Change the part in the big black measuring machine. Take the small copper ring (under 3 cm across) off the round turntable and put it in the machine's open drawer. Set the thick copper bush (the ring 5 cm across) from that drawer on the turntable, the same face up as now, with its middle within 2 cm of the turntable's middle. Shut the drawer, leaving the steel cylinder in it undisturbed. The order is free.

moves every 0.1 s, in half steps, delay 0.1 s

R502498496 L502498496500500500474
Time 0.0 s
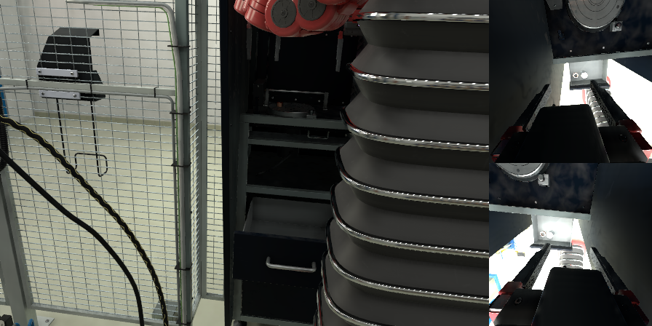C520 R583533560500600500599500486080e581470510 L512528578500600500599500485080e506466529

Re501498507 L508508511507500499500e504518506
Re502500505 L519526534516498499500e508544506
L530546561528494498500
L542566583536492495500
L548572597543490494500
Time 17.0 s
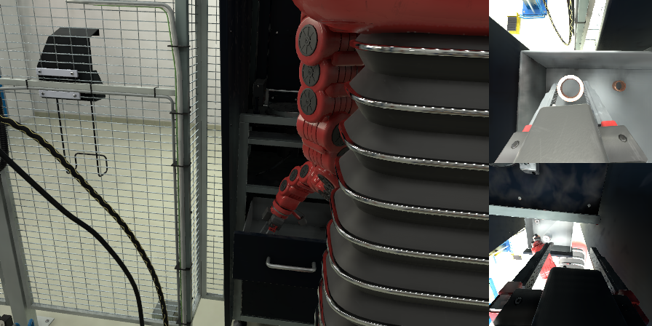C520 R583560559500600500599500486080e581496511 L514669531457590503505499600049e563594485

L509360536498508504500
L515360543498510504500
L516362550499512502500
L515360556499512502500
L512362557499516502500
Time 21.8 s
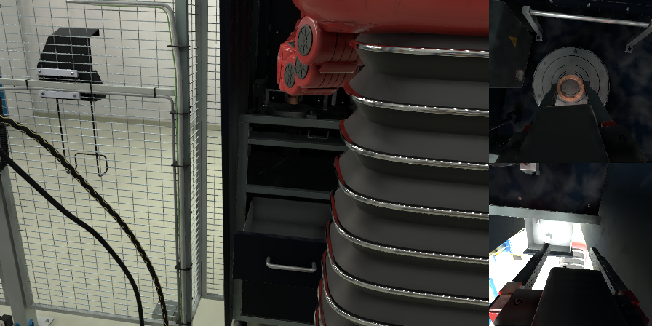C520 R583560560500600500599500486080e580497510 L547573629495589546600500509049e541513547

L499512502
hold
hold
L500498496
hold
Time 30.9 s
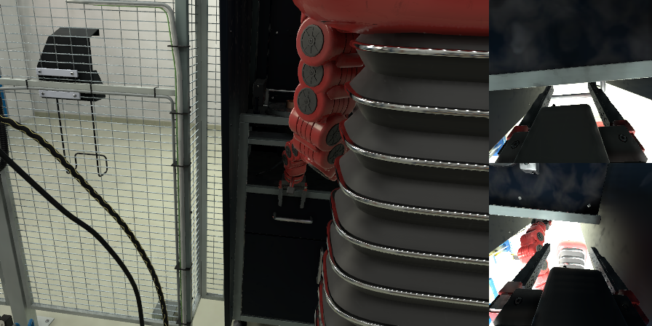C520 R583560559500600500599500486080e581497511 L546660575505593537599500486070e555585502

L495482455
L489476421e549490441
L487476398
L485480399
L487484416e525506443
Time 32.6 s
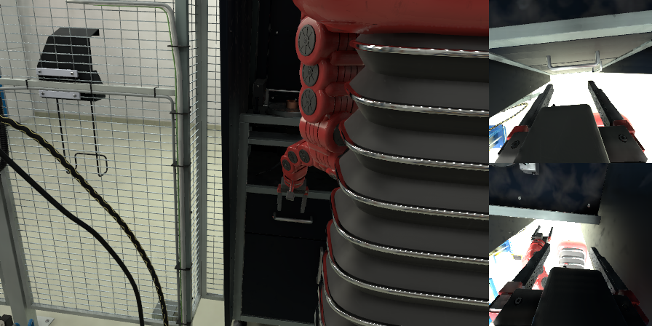C520 R583560560500600500599500486080e581497511 L543655555506592539599500486070e565584486

done
